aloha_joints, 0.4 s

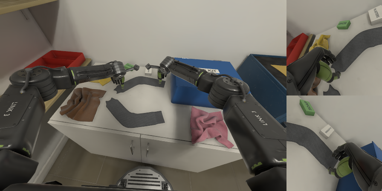R joints 81 11 -93 47 58 -52 49, 702 -86 65, 1 -1 -100, 100 1 1, 35, tips 15 22 124, 21 72 126, 4 72 125, -12 73 122, -28 75 109. L joints 86 27 -103 77 51 -69 88, 633 177 70, 1 0 -100, -90 -43 -1, 36, tips 15 -22 124, 21 -72 125, 4 -73 125, -12 -73 122, -27 -75 109. Torso joints 388. Base. Head 3 49. Camera 103 4 574, 66 3 -75, 5 -100 0
[1.507, 0.479, -1.800, 1.343, 0.891, -1.203, 1.538, 0.37, 0.015, -0.022, 0.124, 0.021, -0.072, 0.125, 0.004, -0.073, 0.125, -0.012, -0.073, 0.122, -0.027, -0.075, 0.109, 1.406, 0.188, -1.628, 0.829, 1.016, -0.910, 0.848, 0.37, 0.015, 0.022, 0.124, 0.021, 0.072, 0.126, 0.004, 0.072, 0.125, -0.012, 0.073, 0.122, -0.028, 0.075, 0.109, 0.388, 0.000, 0.000, 0.000, 0.047, 0.850]

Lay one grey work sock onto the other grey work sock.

[1.491, 0.473, -1.801, 1.326, 0.880, -1.189, 1.540, 0.37, 0.015, -0.022, 0.124, 0.021, -0.073, 0.125, 0.004, -0.073, 0.125, -0.012, -0.074, 0.122, -0.027, -0.074, 0.109, 1.390, 0.180, -1.628, 0.807, 1.010, -0.894, 0.842, 0.37, 0.015, 0.022, 0.124, 0.021, 0.072, 0.125, 0.004, 0.072, 0.125, -0.012, 0.073, 0.122, -0.027, 0.076, 0.109, 0.388, 0.000, 0.000, 0.000, 0.048, 0.850]
